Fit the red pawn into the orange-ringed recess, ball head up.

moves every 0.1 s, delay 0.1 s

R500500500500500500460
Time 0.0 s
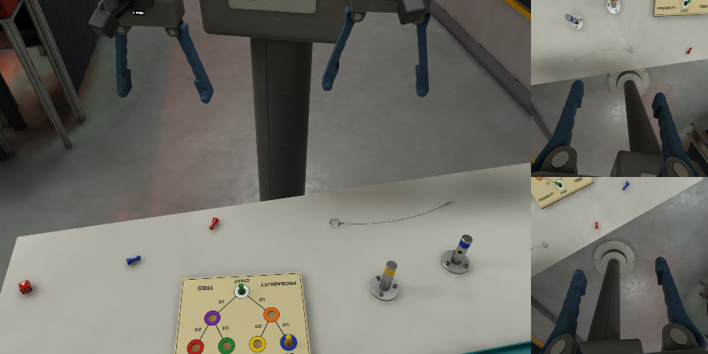C546 R456599396500600500401500516124e380544429 L538594389500600500401500515124e617557392

R503507496500501500460
R508519489500502500460
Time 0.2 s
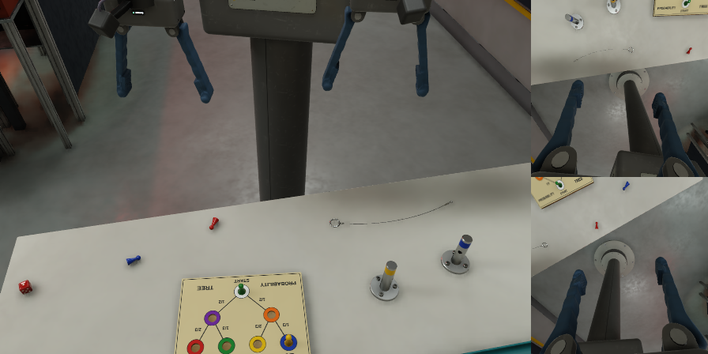C546 R456600396500600500401500516124e380544429 L538594389500600500401500515124e616557392

R515536479500504500500
R520551470500507500500
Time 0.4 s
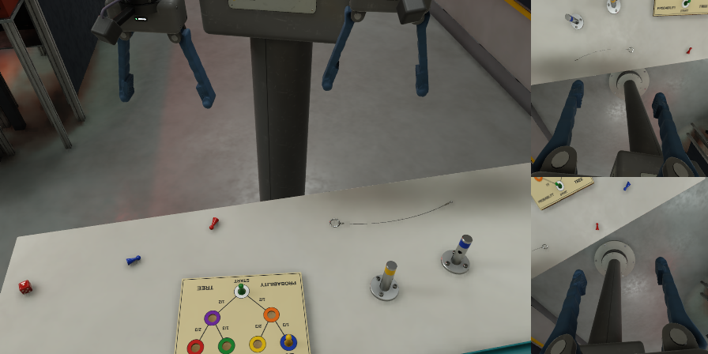C546 R458604393500600500402500517108e381546426 L538594389500600500401500515124e616557392

R524562465500510500460
R525569464499512500460
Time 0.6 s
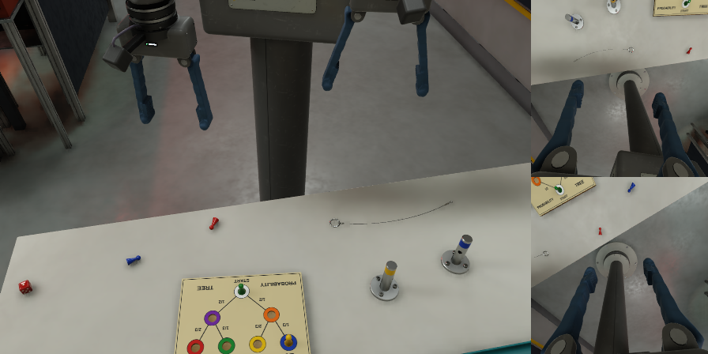C546 R461613388500600501402500522069e385551421 L538594389500600500401500515124e616557392

R524571466499512500460
R521571470499511500473e524547479
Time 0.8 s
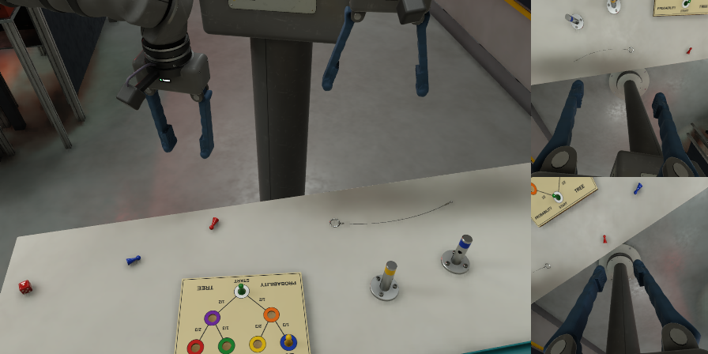C546 R465624382500600501404499529030e390557417 L538594389500600500401500515124e616556392

R517567475499509500500
R513561481
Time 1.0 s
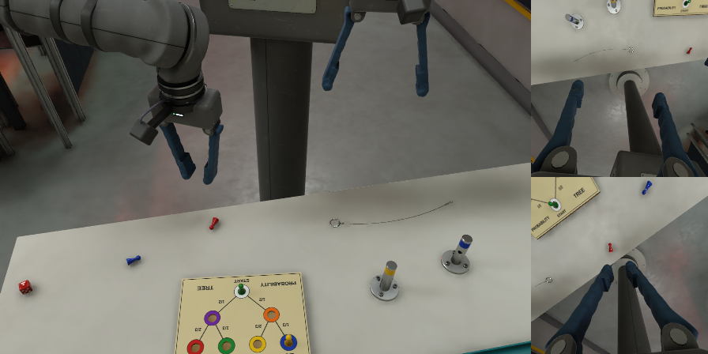C546 R468635378499600501406499534023e394565413 L538594389500600500401500515124e616556392

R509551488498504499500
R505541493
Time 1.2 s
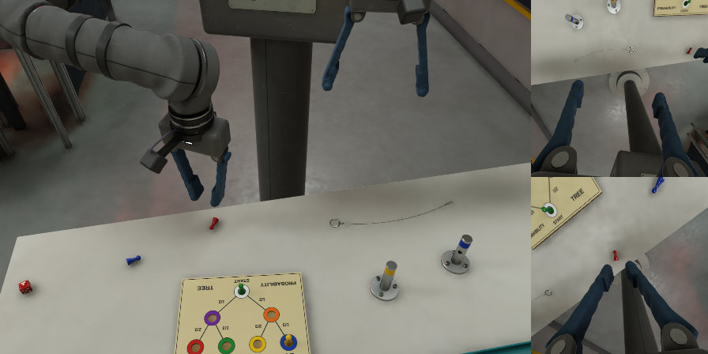C546 R470644375499600501407499536023e396570412 L538594389500600500401500515124e616556392

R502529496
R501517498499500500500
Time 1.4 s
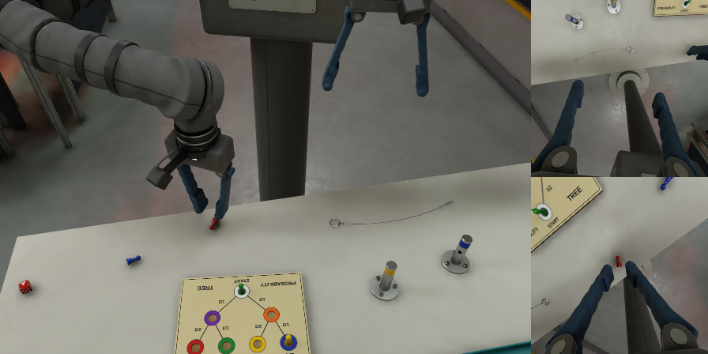C546 R471650375500600500407500537023e397574412 L538594389500600500401500515124e616557392

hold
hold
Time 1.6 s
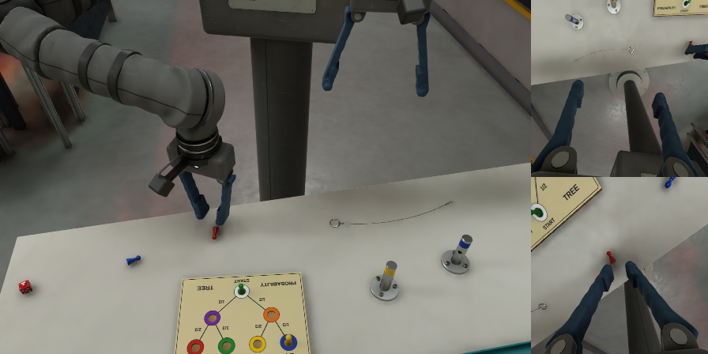C546 R471651374500600500407500537023e397574412 L538594389500600500401500515124e616557392

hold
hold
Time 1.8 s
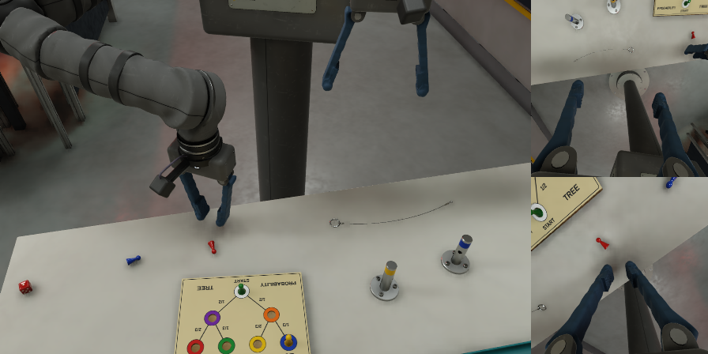C546 R471652374500600500407500537023e397575412 L538594389500600500401500515124e617557392

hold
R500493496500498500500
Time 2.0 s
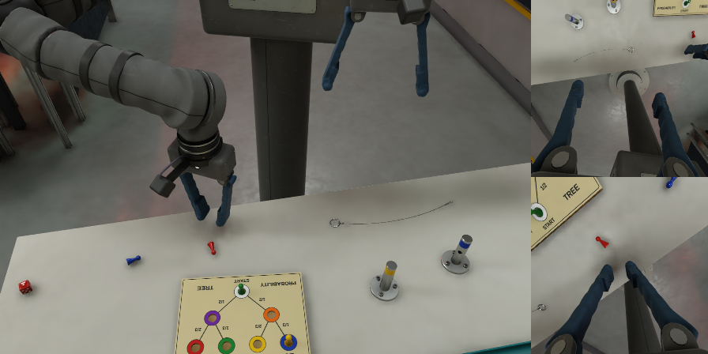C546 R471652374500600500407500537023e397575412 L538594389500600500401500515124e617557392

R500487492500494500500
R500485486500484500500
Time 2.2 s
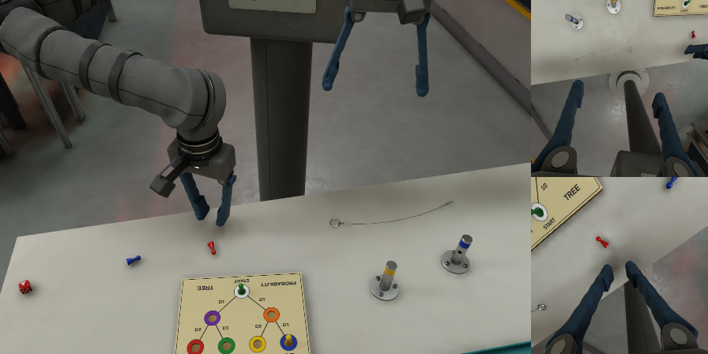C546 R471650373500600500406500535023e397573412 L538594389500600500401500515124e617557392

R500489482500475500500
R500495480500468500500
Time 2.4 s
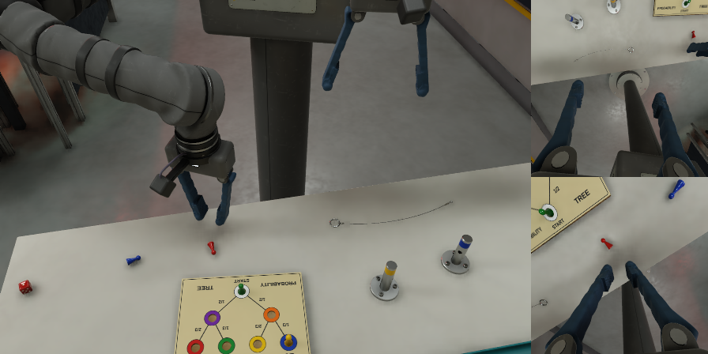C546 R471648371500600500403500524023e398571411 L538594389500600500401500515124e616557392

R500500479500466500500e510493494
R500503479500465500500e510496494
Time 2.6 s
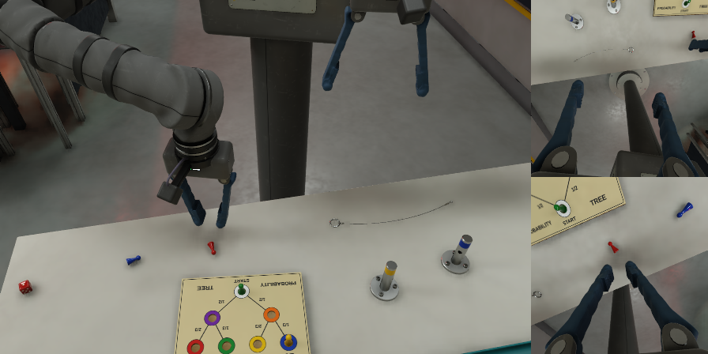C546 R471647368500600500400500506023e400569410 L538594389500600500401500515124e616557392

R500506480500465500500
R500510483500469500500
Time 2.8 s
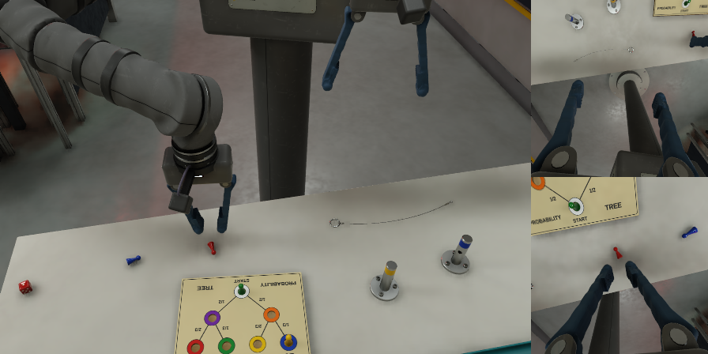C546 R471648364500600500401500486023e402569409 L538594389500600500401500515124e616557392

R500512486500474500500
R500510491500483500500
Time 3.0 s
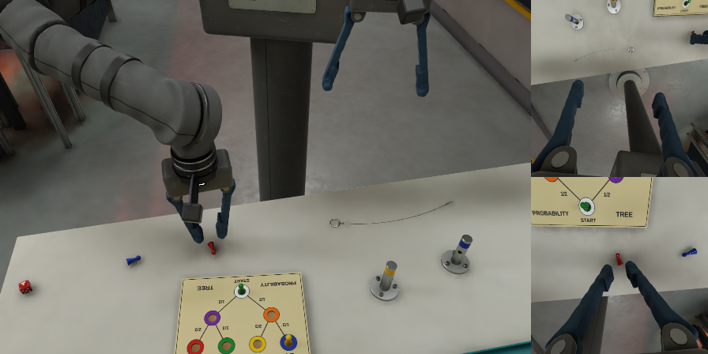C546 R471650362500600500404500471023e403569408 L538594389500600500401500515124e616557392

hold
hold
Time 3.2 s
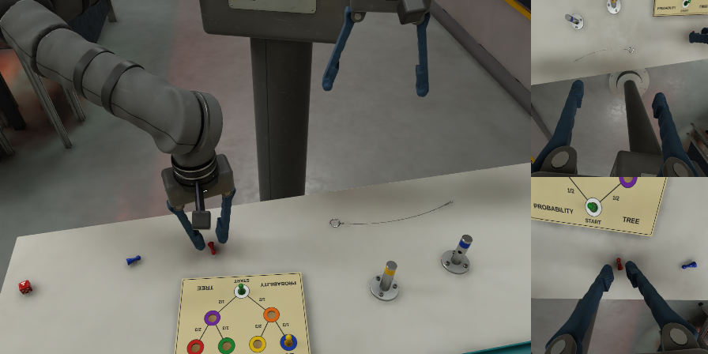C546 R471651361500600500407500464023e404569408 L538594389500600500401500515124e616557392

hold
hold
